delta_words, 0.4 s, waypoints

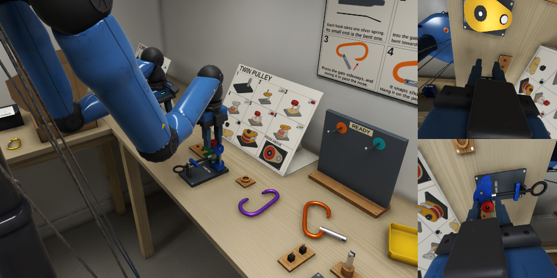R -9 540 933, 0 100 0, -80 0 -60, 35. L -179 506 1059, 8 99 6, 83 -10 55, 27. Base. Camera 652, -2 49 87, 100 4 0

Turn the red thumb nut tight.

R right 1 ccw 52 L right 0 tipaway 0 B500500500
